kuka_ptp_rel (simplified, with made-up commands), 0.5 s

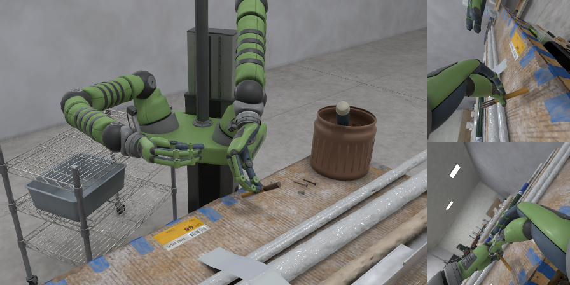R joints 7 80 71 68 -2 11 6, 724 279 1237, -28 96 0, 96 28 7, 33, tips 15 17 147, 23 64 144, 6 65 144. L joints -44 24 -62 108 10 -1 -57, 696 428 1151, 31 56 -77, -93 36 -11, 6, tips 15 -30 146, 23 -50 144, 6 -52 144. Torso joints 504. Camera 1561 626 1703, -84 -31 -44, -34 94 0

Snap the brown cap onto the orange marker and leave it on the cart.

R: PTP_REL {A1 0.05, A2 -0.02, A3 0.00, A4 0.19, A5 0.01, A6 -0.14, A7 0.00}
R: GRIP(32.8)
L: PTP_REL {A1 19.64, A2 2.30, A3 13.96, A4 -15.37, A5 8.85, A6 24.22, A7 0.16}
L: GRIP(0.0)
